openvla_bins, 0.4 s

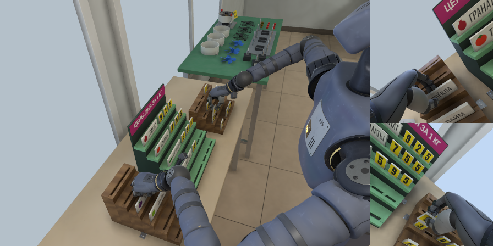R 149 -79 1276, -7 70 71, -93 -30 21, 1, tips 15 38 124, 24 54 125, 6 54 124, -9 40 60, -21 40 55. L -145 249 918, -18 69 70, 92 38 -13, 19, tips 15 -30 125, 23 -63 126, 7 -63 125, -10 -40 66, -22 -39 59. Base. Camera 1729, -4 -76 -64

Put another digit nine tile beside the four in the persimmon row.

111 144 107 126 129 128 1 128 128 128 128 128 128 128 128 128 127 129 127 128 128 127 128 128 128 128 128 128 51 128 128 128 128 128 128 128 128 128 128 128 128 128 128 128 128 128 128
